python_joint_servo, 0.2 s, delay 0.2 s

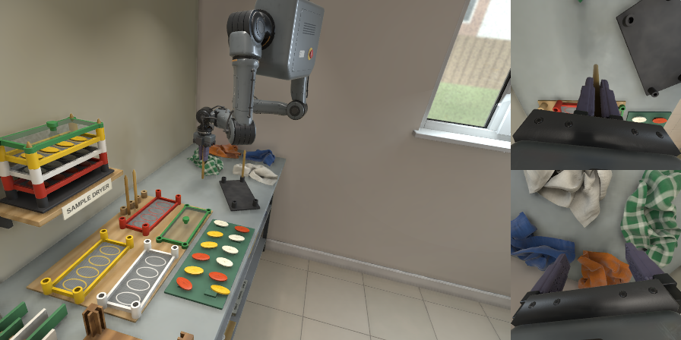R joints -13 2 -7 104 41 -91 1, 340 -260 982, 0 0 -100, 57 82 0, 94. L joints -10 9 -41 103 63 -90 74, 290 120 978, 0 1 -100, -100 -9 0, 12. Torso joints 713. Base. Camera -495 1159 1546, 39 -81 -43, -87 -48 11
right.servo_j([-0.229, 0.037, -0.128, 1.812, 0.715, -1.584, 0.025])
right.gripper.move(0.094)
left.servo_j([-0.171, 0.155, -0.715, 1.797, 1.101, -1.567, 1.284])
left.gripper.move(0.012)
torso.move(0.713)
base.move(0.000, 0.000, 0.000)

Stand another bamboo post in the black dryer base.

right.servo_j([-0.230, 0.036, -0.127, 1.813, 0.715, -1.584, 0.024])
left.servo_j([-0.099, 0.126, -1.005, 1.721, 1.129, -1.548, 1.398])
left.gripper.move(0.000)
